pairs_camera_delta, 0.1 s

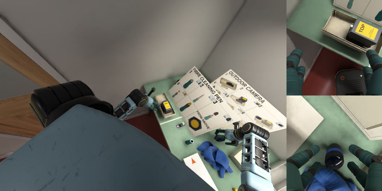R 531 289 644, 0 52 85, 89 39 -24, 52, tips 19 -34 131, 19 34 131, -19 34 131, -19 -34 131. L 51 44 676, 36 15 92, 70 61 -37, 112, tips 19 66 131, 19 -66 131, -19 -66 131, -19 66 131. Base. Head 39 59. Camera 750, 0 -52 -85

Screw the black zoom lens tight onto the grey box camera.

R: position x=+0 y=+3 z=+5 rotation rx=+0.1 ry=+0.1 rz=-0.1 grip=-1 thumb thumb_x=+0 thumb_y=+0 thumb_z=+0 index index_x=+0 index_y=+0 index_z=+0 middle middle_x=+0 middle_y=+0 middle_z=+0 ring ring_x=+0 ring_y=+0 ring_z=+0 | L: position x=+0 y=+0 z=+0 index index_x=+0 index_y=+0 index_z=+0 middle middle_x=+0 middle_y=+0 middle_z=+0 | base forward=+0 left=+0 turn_left=+0.0
